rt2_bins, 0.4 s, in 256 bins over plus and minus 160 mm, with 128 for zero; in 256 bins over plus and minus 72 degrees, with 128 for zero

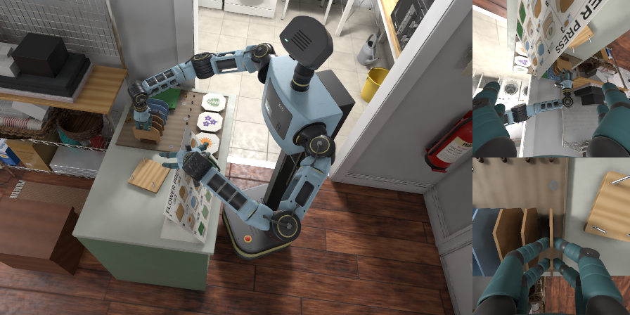R 583 -338 954, 0 0 -100, 43 90 0, 0, tips 19 -8 131, 19 8 132, -19 8 131, -19 -8 131. L 476 44 1218, 1 -71 -71, 100 1 0, 112, tips 19 79 123, 19 -79 123, -19 -80 123, -19 80 123. Base. Camera 598 664 2142, -26 -50 -83, -94 34 9

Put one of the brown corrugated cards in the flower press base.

0 126 126 174 132 128 129 255 128 133 125 128 121 123 128 121 124 128 135 124 128 127 128 127 128 127 0 128 128 128 128 128 128 128 128 128 128 128 128 128 128 128
